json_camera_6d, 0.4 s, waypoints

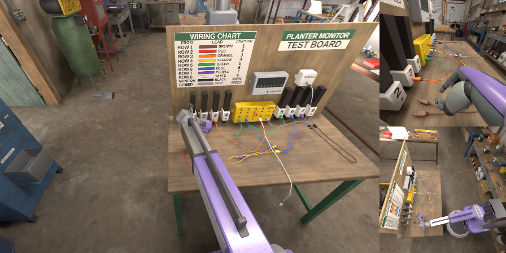R 102 0 1066, 10 23 97, 98 15 -14, 0, tips 15 34 122, 16 61 122, 6 36 87, -8 32 78, -18 32 70. Base. Camera 1692, 0 -74 -67
{"arm": {"position": [0.102, 0.000, 1.066], "rotation": [0.178, -0.962, 0.206, 0.979, 0.152, -0.137], "gripper": 0.000, "thumb": [0.015, 0.034, 0.122], "index": [0.016, 0.061, 0.122], "middle": [0.006, 0.036, 0.087], "ring": [-0.008, 0.032, 0.078], "little": [-0.018, 0.032, 0.070]}, "base": [0.000, 0.000, 0.000]}

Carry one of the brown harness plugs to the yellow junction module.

{"arm": {"position": [0.103, 0.035, 1.122], "rotation": [0.163, -0.971, 0.174, 0.982, 0.143, -0.123], "gripper": 0.000, "thumb": [0.015, 0.036, 0.122], "index": [0.016, 0.066, 0.123], "middle": [0.006, 0.036, 0.086], "ring": [-0.008, 0.031, 0.078], "little": [-0.018, 0.032, 0.071]}, "base": [0.000, 0.000, 0.000]}
